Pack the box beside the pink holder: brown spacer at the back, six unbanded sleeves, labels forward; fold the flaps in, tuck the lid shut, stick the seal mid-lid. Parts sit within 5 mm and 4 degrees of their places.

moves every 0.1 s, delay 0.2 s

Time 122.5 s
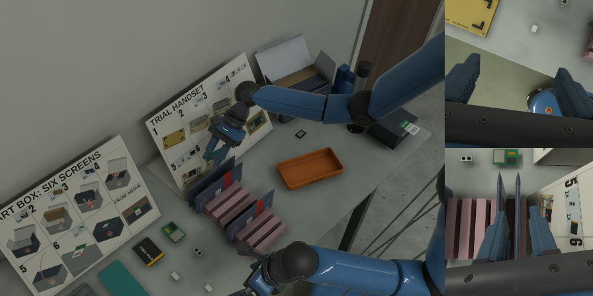C552 R486807472452575455428496569028e590748477 L511792374455588516556514581094e615759363

R500500500499502500500
hold
hold
R499516499500500500497
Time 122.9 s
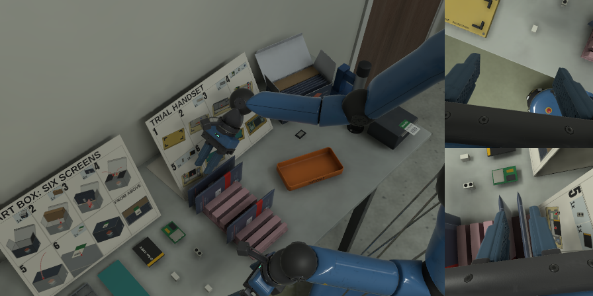C552 R484807470451574455432500574028e589748477 L511792374455588516556514581094e615759363

R499532498
R499531499
R499520500
R500510501501500500497
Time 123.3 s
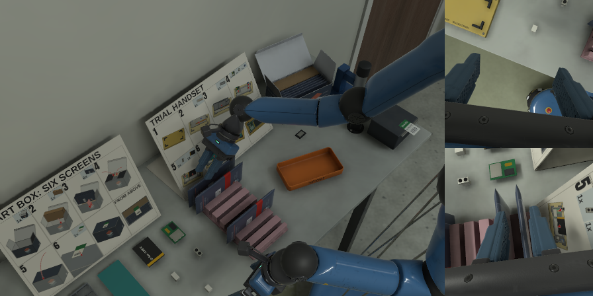C552 R484817469451574454432500574025e586746478 L511792374455588516556514581094e615759363

hold
R501499500500500500497
hold
R500500500500500500497
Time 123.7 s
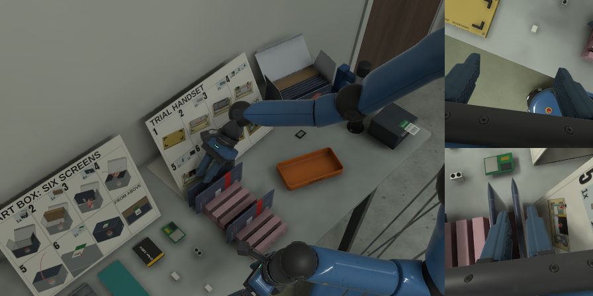C552 R484820470451574455432500574019e584745478 L511792374455588516556514581094e615759363

R500500500
R500500500500500500497
hold
R500499500500500500497
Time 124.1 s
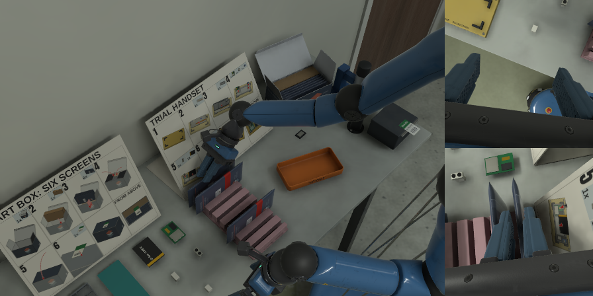C552 R484820469451574455432500574013e584745478 L511792374455588516556514581094e615759363

hold
R500499500500500500497
hold
R500500500
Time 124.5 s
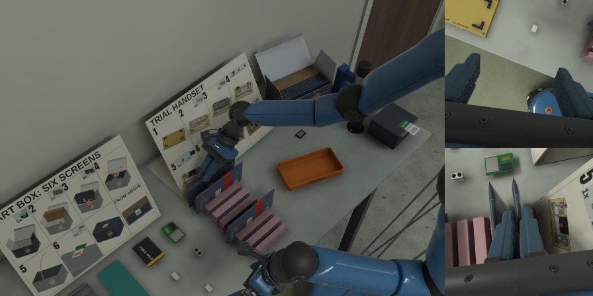C552 R484820469451574455432500574008e584745478 L511792374455588516556514581094e615759363

R500496500
R500478500
R500458500
R501448500
R502447501
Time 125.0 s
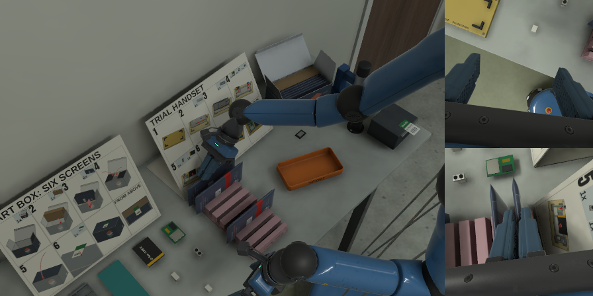C552 R484813470451574455432500574008e588747477 L511792374455588516556514581094e615759363

R507452507500501500500
R514459516
R524472526500501501500
R531483535501502501500
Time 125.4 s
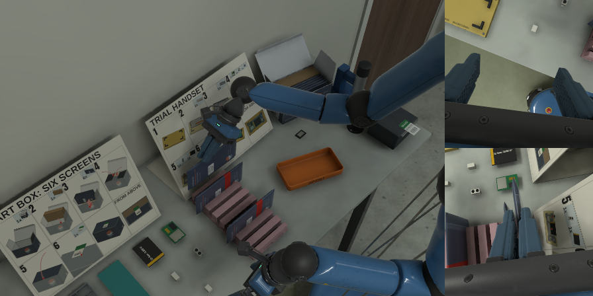C552 R486791472450574456433500574008e593750477 L511792374455588516556514581094e615759363

R535489538501502500500
R535489539500502500500
R535489538500502501500
R535489538501502501500
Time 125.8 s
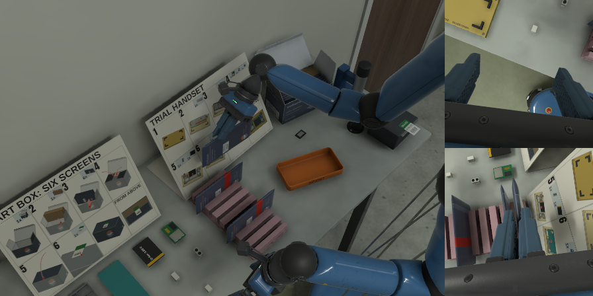C552 R498784484448575458435498576008e601753479 L511792374455588516556514581094e615759363

R535489538501503500500
R534489539501503500500
R534489539501502500500
R535489538501502500500
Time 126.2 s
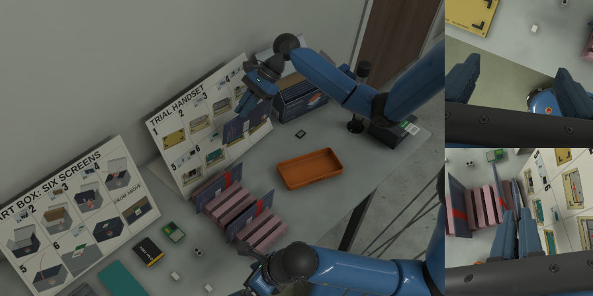C552 R515779503446574461439496579008e611756482 L511792374455588516556514581094e615759363

R535488539501502501500
R535489539501502501500
R535491539501502500500
R535493539501502500500
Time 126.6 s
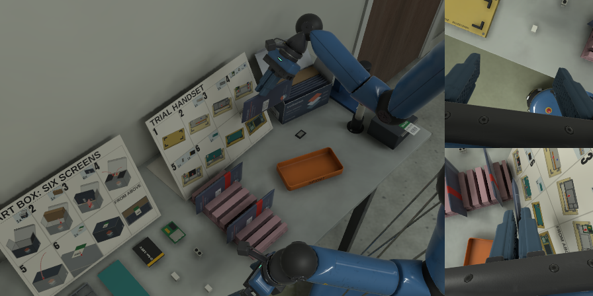C552 R529774517444574464441495581008e615756485 L511792374455588516556514581094e615759363

R535495539500502501500
R536498540500503501500
R536499540501503500500
R536501539501502500500
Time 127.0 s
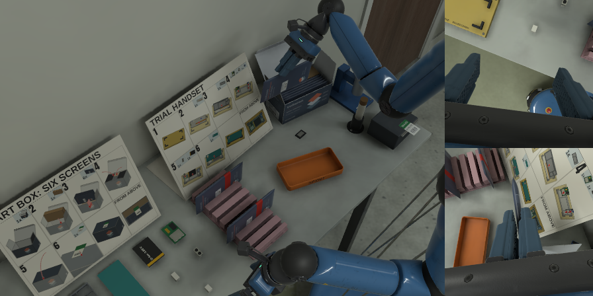C552 R546771536441574467445493583008e619755492 L511792374455588516556514581094e615759363

R534506538501502500500
R531509534501502501500
R519507521
hold
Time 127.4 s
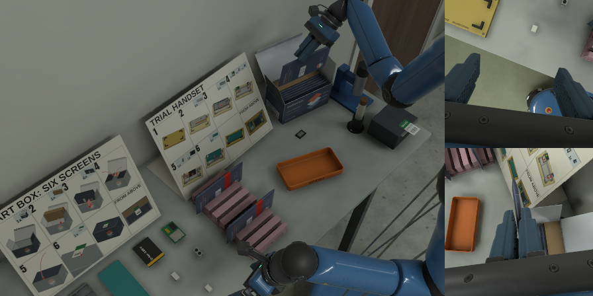C552 R561773553440574470448492585008e623753500 L511792374455588516556514581094e615759363

R500500500501501499500
hold
hold
hold
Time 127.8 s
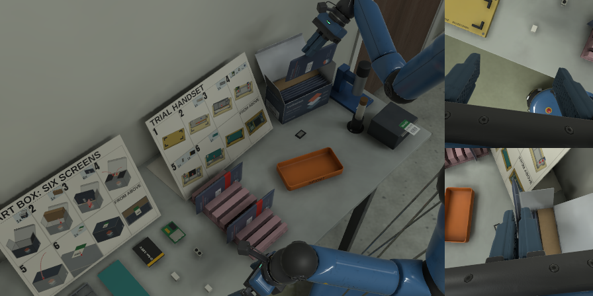C552 R565774556439574471449491585008e623753500 L511792374455588516556514581094e615759363

hold
R500519500498500497500
R499538498497500495500
R499543497497501495500
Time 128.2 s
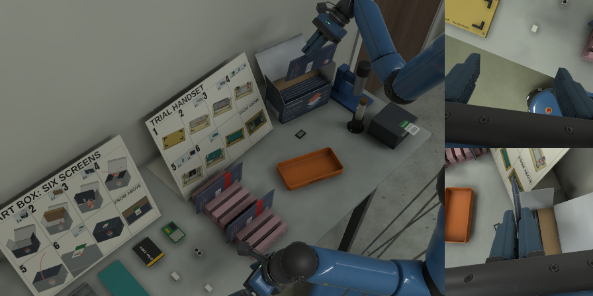C552 R565775556439574471449491585008e623753500 L511792374455588516556514581094e615759363

R499538498497501495500
R500528499
R500517500
R500510500
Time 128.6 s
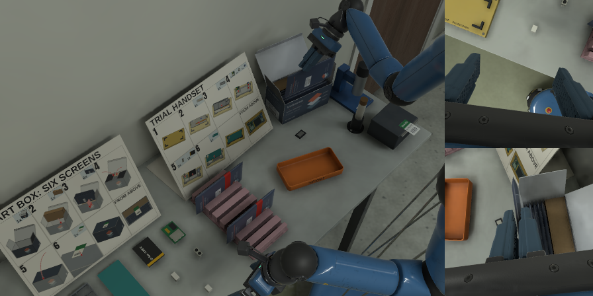C552 R564792555445577467449500586008e622753499 L511792374455588516556514581094e615759363

R499507499
R499509499500500500500
R500514499
R501522501499500501500
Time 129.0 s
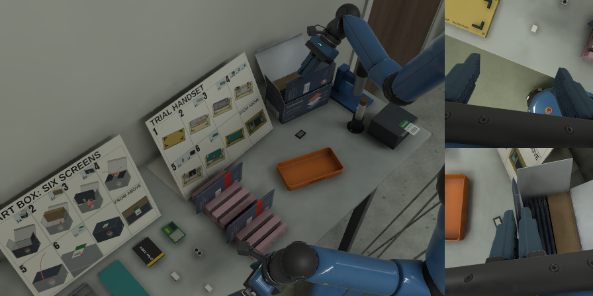C552 R564797555445577468449500586008e622753499 L511792374455588516556514581094e615759363

R502530501499500502500
R502532501499500503500
R502531501499500502500
R501525502
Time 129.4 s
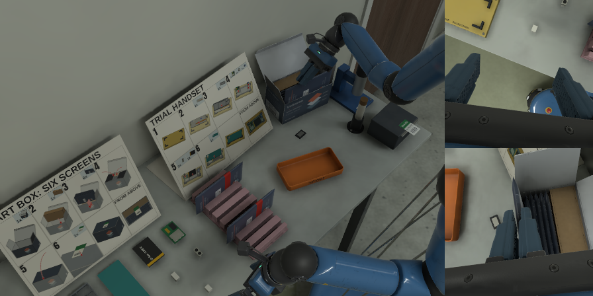C552 R564806556444576467449500586008e622753500 L511792374455588516556514581094e615759363

R499517502500500500505
R499509501
hold
hold
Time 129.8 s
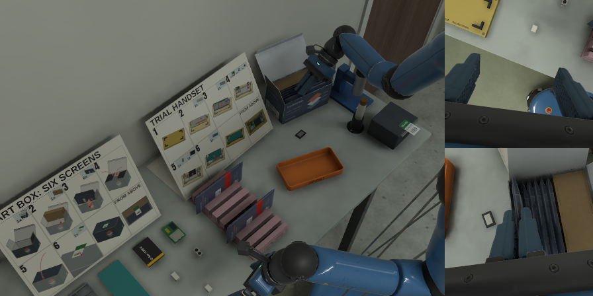C552 R564818556442574465449500586008e622751504 L511792374455588516556514581094e615759363

R501498500
R501493500
R500488500
R500491500
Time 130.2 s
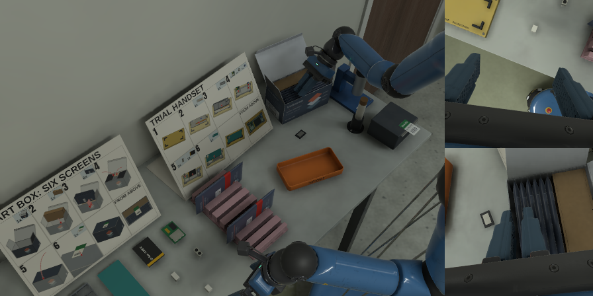C552 R564818556442574466449500586013e622751504 L511792374455588516556514581094e615759363

hold
hold
hold
R491480491 L492497519503503501500
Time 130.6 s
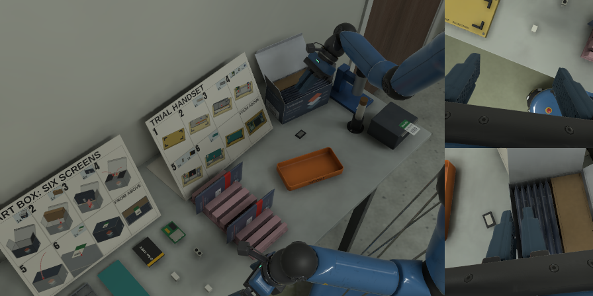C552 R564815556442574466449500586013e622752503 L511792374455588516556514581094e615759363

R481461481 L483494539506507502500
R476457475500500501500 L479493546507508502500
R473460471 L479494546507508502500
R469467468499499501500 L479494546507508502500
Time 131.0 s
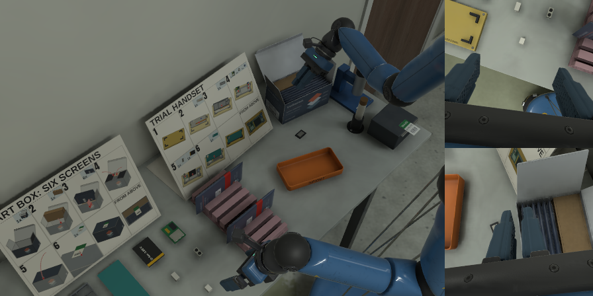C552 R558802550442574466449499586013e622754496 L505790388455586525562510578094e608760362

R466473466499499501497 L480493546507508503460
R466476465499499501500 L480492547507508503460
R466477464499499502500 L481492547508508503460
R465478463498499502497 L480492546508508503500
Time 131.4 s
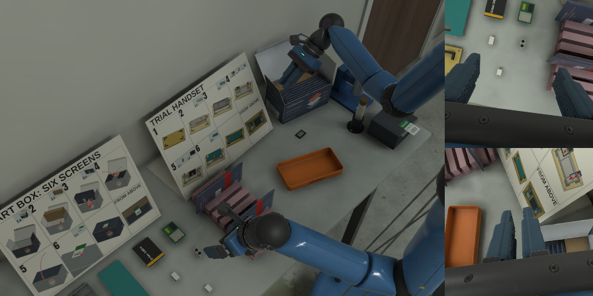C552 R543789535442574465448500585012e619756489 L496788408456581538571505571094e596761364

R464478463499499501497 L480492545507508503500
R465478464499499501500 L480492545507508504460
R465477464499499502497 L480492546508508504460
R465477464 L480492547508507504460
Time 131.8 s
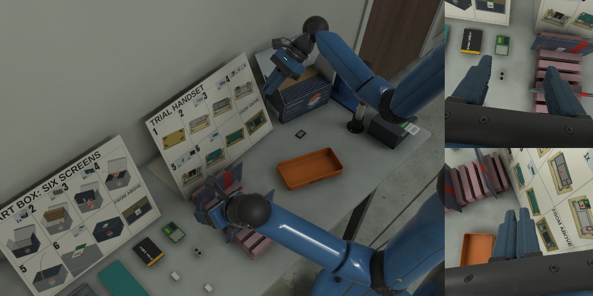C552 R528780519442572463447500585005e616757485 L488784428458574552578502562054e585760369

R465478464 L482492543507507504460
R465478464499499501500 L489495526504504502460
R468479466 L496498509502501501460
R481487479 L499499500501500501470
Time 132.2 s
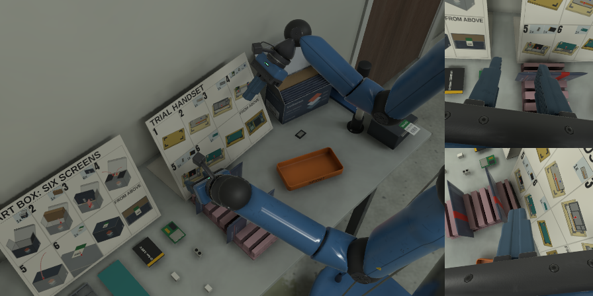C552 R514772506441572462446500584000e611756483 L481782444460568562584500555037e577758374

R494495493
hold
L501499501
hold
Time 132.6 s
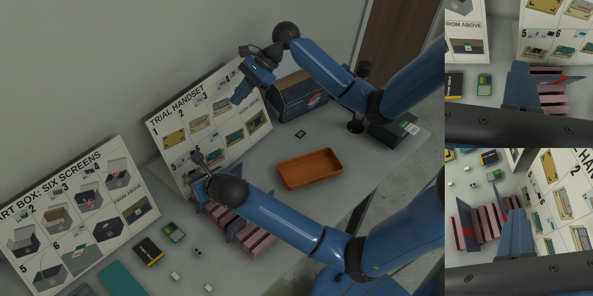C552 R507767498441571462446500584000e605754482 L480782444459567562584500555000e575757374

R500500500
B498499500
B492495500
R501499500500500501500 B483488499
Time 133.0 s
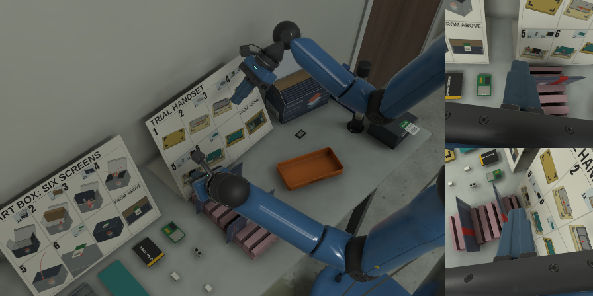C552 R507767499441571462446500584000e605754483 L481782445459567562584500555000e575757374

R504498501 B474482498
B466478498
B461475498
B458473498
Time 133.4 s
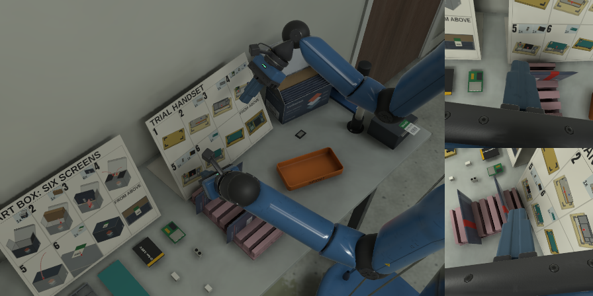C552 R519767502441571462446500584000e618754486 L492782448460567563584500554000e588757378

B458472498
B459473498
R498501499 B463475498
B468479498
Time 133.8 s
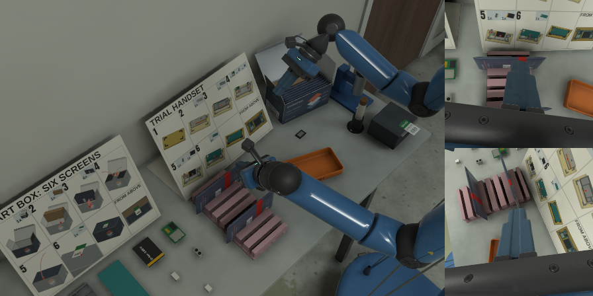C552 R543767508440570462447500585000e641754491 L515782455460567563584500554000e609757383

B475483498
B482489499
B491494500
B498496500
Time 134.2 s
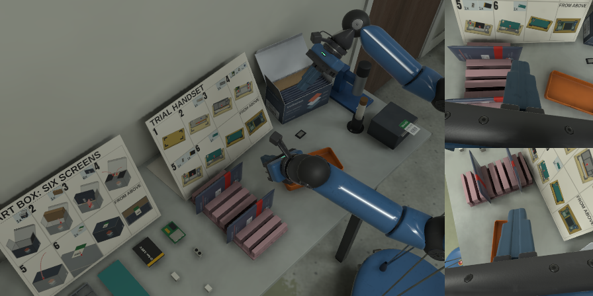C552 R557767512439570462447500585000e655755494 L530781459460567563585501553000e622757387

B500492500
B498485499
B497477499
B496470498
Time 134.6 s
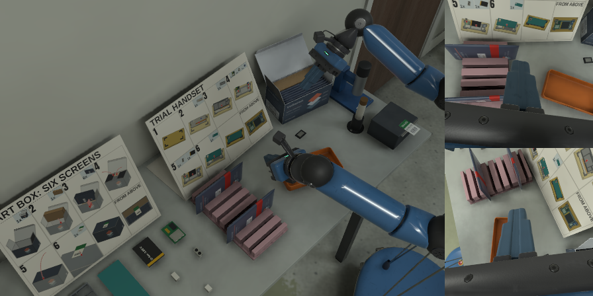C552 R557767514440571463447500585000e657755497 L530782461461567563585499553000e625757390

B494464498
B493459498
B494455499
B494452498
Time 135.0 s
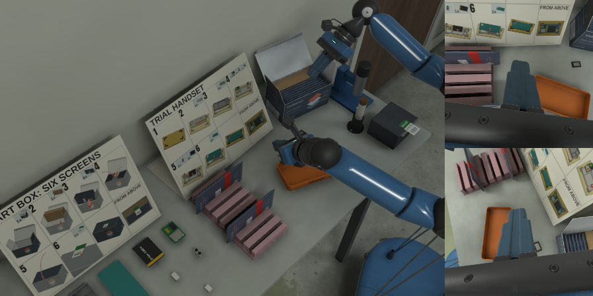C552 R567767529439570463448500585000e665755511 L539782476461567563585500553000e632757404

B493449498
B492447498
B492446498
B492447497
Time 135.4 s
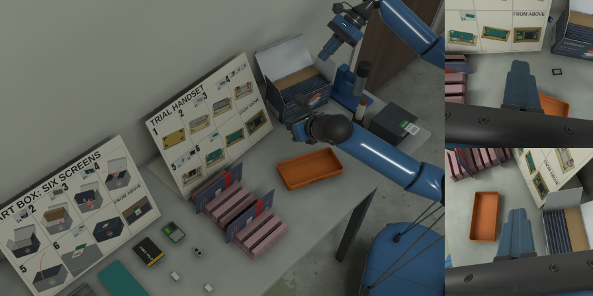C552 R577767549440571463448500585000e676755531 L549782496461567564585500552000e642757424

B493448497
B493451498
B494456498
B494461498
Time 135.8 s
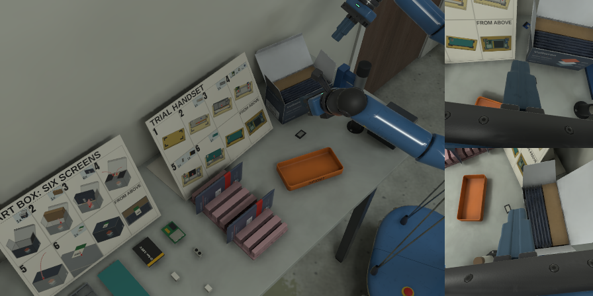C552 R589767569439570464449500586000e685755546 L560781516461567564586500552000e651757439

B495465498
B496471499
B497478499
B498485499
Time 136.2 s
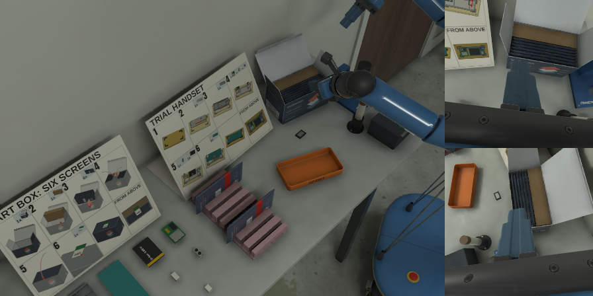C552 R598767585439570464449500586000e696755565 L569782533462567564586500551000e661757458

B499492500
hold
hold
hold
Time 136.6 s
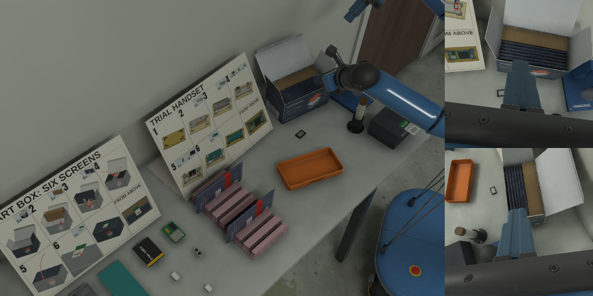C552 R600767589439570464449500586000e698755568 L571782537462567564586500551000e663757462

hold
hold
hold
R500502501 L500502501
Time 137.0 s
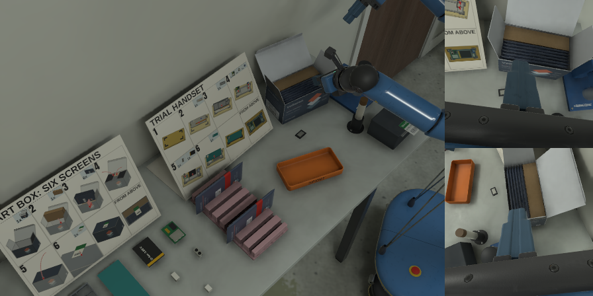C552 R600767588439571464449500586000e698755568 L571782536462567564586500551000e663757462

R500507499e500508500 L500507499e500508500
R500514498e500516500 L500514499e500516500
R500521499e500521500 L500521499e500521500
R500525500e501521499 L500525500e500521500
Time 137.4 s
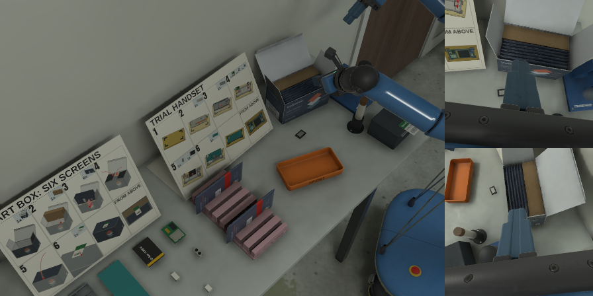C552 R600771588439571464449500586000e698758568 L571785536462567564586500551000e663761462

R500525501e501521499 L500525500e501521500
R500521501e500520500 L500521500e500520500
R500519500e500520500 L500519500e500520500
R500520499e500520500 L500520500e500520500
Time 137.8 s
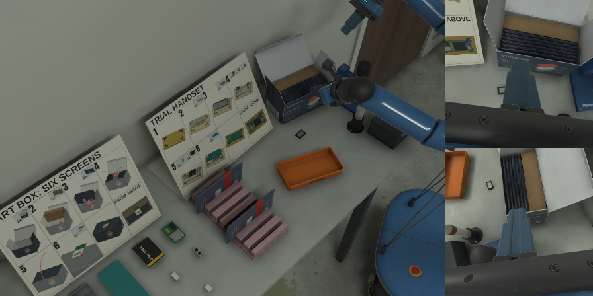C552 R600781588439571464449500586000e698767568 L571796536462567564586500551000e663770462

R500519499e500520500 L500519500e500520500
R500519500e500520500 L500518500e500520500
R500519501e500520500 L500519500e500520500
R501519501e500520500 L500520500e500520500
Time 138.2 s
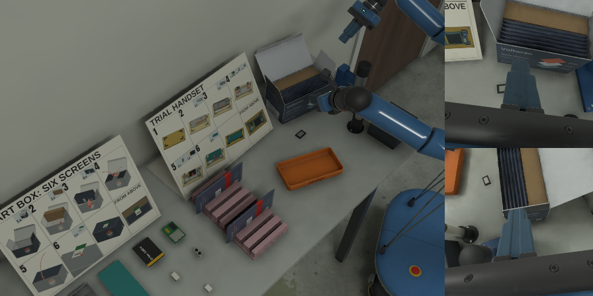C552 R600789588439571464449500586000e698774568 L571804536462567564586500551000e663776462

R500516500e499520501 L500516500e500520500
R500510499e498516501 L500509500e499517500
L500503500
hold
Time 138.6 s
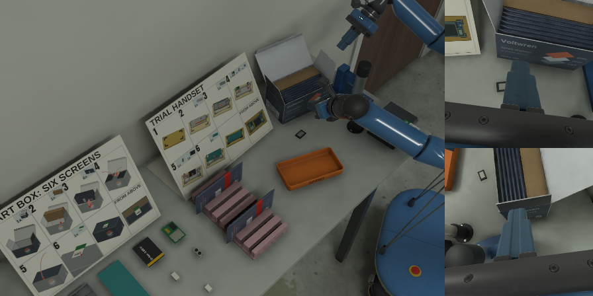C552 R600797588439570464449500586000e698784568 L571812536462567564586500551000e663787462

hold
hold
hold
R493505511 L485490504
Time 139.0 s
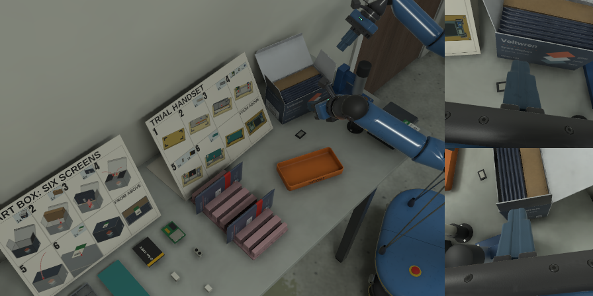C552 R600797588439570464449500586000e698785568 L571812536462567564586500551000e663787462

R487508520 L469479508
R489506515 L462474510
R495503506 L462475510
L463475509
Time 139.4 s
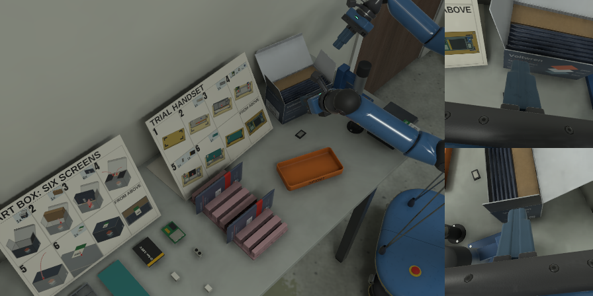C552 R596799594439570464449500586000e695783572 L560804539462567564586500551000e653783466

L463479508
L462491508500500500500
L463507509
L468524509
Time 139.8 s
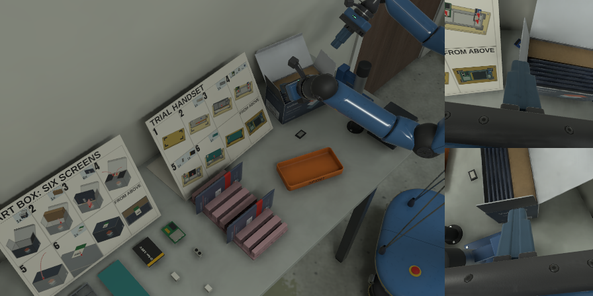C552 R596799594439570464449500586000e694782572 L544797543462567564586500551000e637773473

L477533506499500500500
L488523502
hold
hold
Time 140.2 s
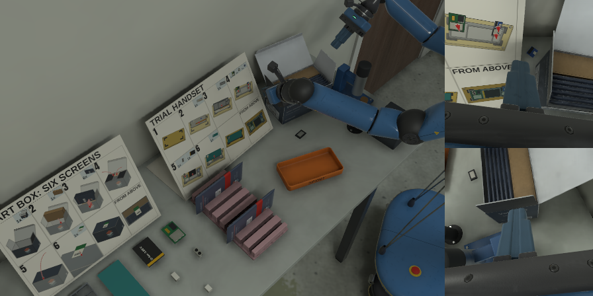C552 R596800594439571464449500586000e694783572 L533807546463568564586500551000e628765476

hold
L501501500
R500500500
L499502501
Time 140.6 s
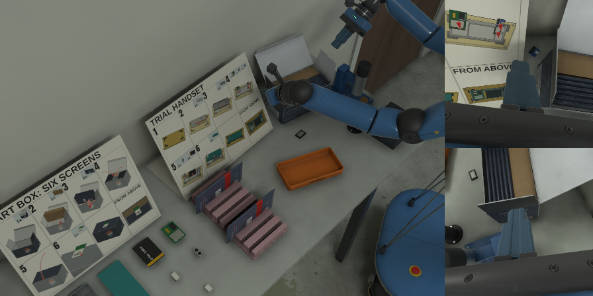C552 R596799594439570464449500586000e694782572 L533807546462567564586500551000e628766476

hold
hold
hold
R500518500 L501518499
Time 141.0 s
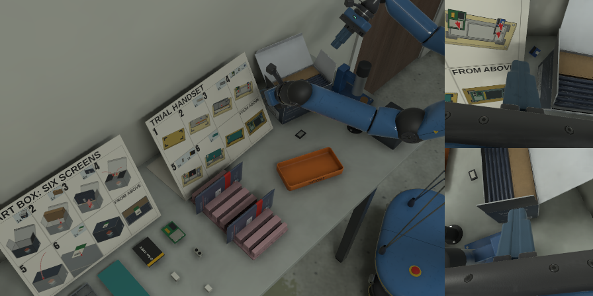C552 R596799594439571464449500586000e695783572 L533808546462567564586500551000e628765476

R498534499 L502532499
R493527496 L507518503
R488511492 L512495507
R484500490 L520484512
